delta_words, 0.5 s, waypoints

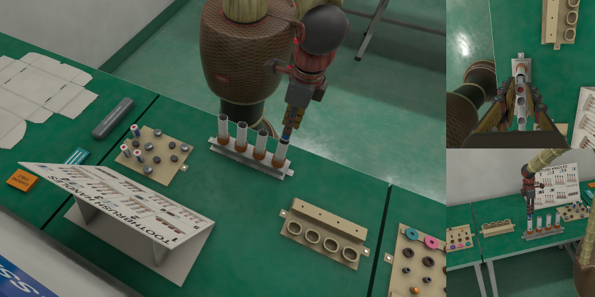R 166 559 436, -1 100 2, -44 2 -90, 19. Base. Camera 787, -1 84 55, 100 2 0

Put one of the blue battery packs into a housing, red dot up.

R down 5 away 1 tipnear 1 cw 1 close 11 B500500500
